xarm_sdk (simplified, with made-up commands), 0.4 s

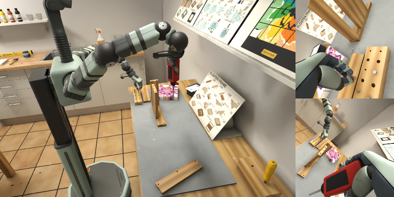R 508 -351 473, 3 14 -99, 35 93 14, 25, tips -17 18 96, 18 50 103, 5 61 105, -12 61 102. L 495 210 101, -1 0 -100, -73 68 0, 1, tips 13 -32 104, 20 -45 105, 6 -47 105, -8 -35 51. Base. Camera 154 -1069 816, 26 81 -53, 94 -35 -7
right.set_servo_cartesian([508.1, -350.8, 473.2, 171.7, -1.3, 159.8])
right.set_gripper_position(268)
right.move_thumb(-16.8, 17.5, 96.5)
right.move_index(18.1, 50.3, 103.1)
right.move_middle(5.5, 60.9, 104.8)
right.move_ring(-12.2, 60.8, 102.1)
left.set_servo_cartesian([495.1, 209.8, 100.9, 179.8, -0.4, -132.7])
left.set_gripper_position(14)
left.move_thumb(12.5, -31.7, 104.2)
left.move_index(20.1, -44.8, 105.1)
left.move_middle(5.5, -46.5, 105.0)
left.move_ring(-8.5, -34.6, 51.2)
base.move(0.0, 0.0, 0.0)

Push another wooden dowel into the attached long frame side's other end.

right.set_servo_cartesian([509.7, -346.4, 474.8, 171.8, -1.2, 159.8])
right.set_gripper_position(109)
right.move_thumb(7.2, 63.9, 79.3)
right.move_index(16.9, 30.2, 92.5)
right.move_middle(4.3, 45.5, 99.3)
right.move_ring(-9.6, 51.6, 100.0)
left.set_servo_cartesian([496.2, 212.7, 99.4, 179.9, -0.6, -132.7])
left.set_gripper_position(0)
left.move_thumb(12.6, -33.3, 104.3)
left.move_index(19.4, -43.7, 104.3)
left.move_middle(5.4, -45.3, 104.8)
left.move_ring(-8.4, -34.6, 52.0)
base.move(-9.2, -12.2, -1.1)
